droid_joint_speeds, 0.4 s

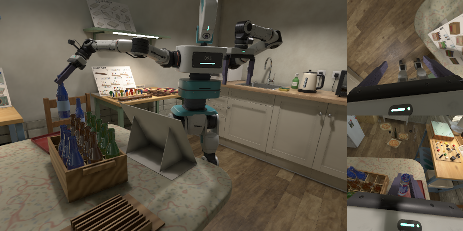R joints 104 35 82 93 121 72 -73, 187 -844 1098, 31 -63 -71, -90 -44 0, 28. L joints 116 17 -94 87 -65 95 -109, 439 37 1129, 0 0 -100, 0 -100 0, 128. Torso joints 400. Base. Camera 1362 -558 1250, -92 27 -28, 27 96 4

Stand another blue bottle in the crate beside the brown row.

[0.15, -0.17, -0.22, -0.33, -0.15, 0.25, 0.08, 1.00, 0.00, 0.00, 0.00, 0.00, 0.00, 0.00, 0.00, 0.00, 0.000, 0.000, 0.000, 0.000]
